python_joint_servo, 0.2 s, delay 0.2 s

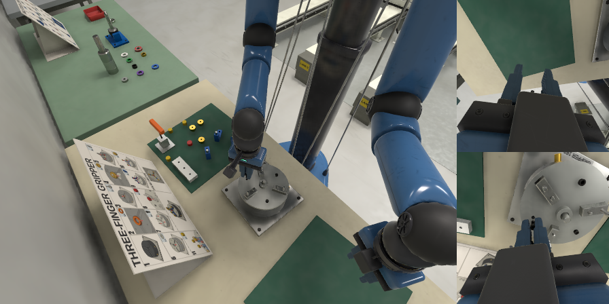R joints -38 19 74 0 -93 -166, 453 71 120, 0 0 -100, -40 91 0, 9. L joints 27 19 93 0 -111 -56, 490 426 223, 0 0 -100, -48 -88 0, 35. Torso joints 834. Base. Camera 730 321 763, -37 -44 -82, -72 69 -5
right.servo_j([-0.655, 0.326, 1.291, 0.003, -1.617, -2.901])
right.gripper.move(0.009)
left.servo_j([0.476, 0.325, 1.616, 0.002, -1.941, -0.978])
left.gripper.move(0.035)
torso.move(0.834)
base.move(0.000, 0.000, 0.000)

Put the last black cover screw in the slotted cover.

right.servo_j([-0.654, 0.326, 1.280, 0.004, -1.605, -2.901])
right.gripper.move(0.006)
